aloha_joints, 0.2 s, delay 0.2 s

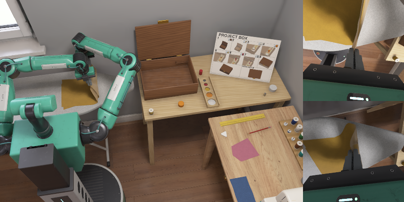R joints 121 35 -111 92 -69 91 -128, 615 -207 1034, 0 -8 -100, 0 -100 8, 2. L joints 120 -7 -97 85 -60 78 -91, 449 -206 1038, 0 -8 -100, 1 -100 8, 2. Torso joints 527. Base. Camera -728 -446 2430, 57 -7 -82, -15 -99 -3
[2.092, -0.121, -1.691, 1.480, -1.041, 1.369, -1.594, 0.02, 2.104, 0.613, -1.933, 1.598, -1.198, 1.587, -2.241, 0.02, 0.527, 0.000, 0.000, 0.000]

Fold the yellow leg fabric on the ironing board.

[2.058, 0.175, -1.722, 1.814, -1.125, 1.163, -1.564, 0.00, 2.081, 0.359, -1.970, 1.526, -1.209, 1.619, -2.101, 0.00, 0.527, 0.000, 0.000, 0.000]
